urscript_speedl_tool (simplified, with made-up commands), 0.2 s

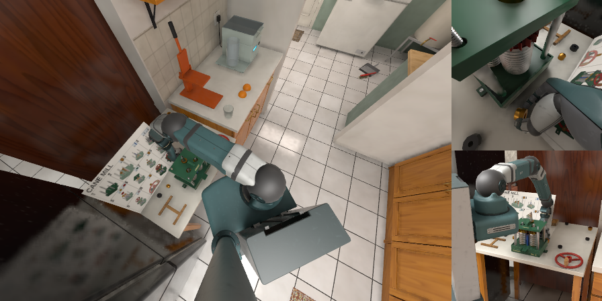R -274 902 408, 48 78 40, -14 51 -85, 14, tips 15 26 124, 15 65 125, 7 45 63. Base. Camera 929, 0 90 44, 100 0 0

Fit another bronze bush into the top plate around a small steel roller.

speedl(in_tool([0.006, -0.079, 0.053, -0.08, -0.02, -0.19]), a=5)
rq_move(255)
set_thumb([0.000, 0.000, 0.000])
set_index([0.000, 0.000, 0.000])
set_middle([0.000, 0.000, 0.000])
set_base([0.000, 0.000, 0.00])
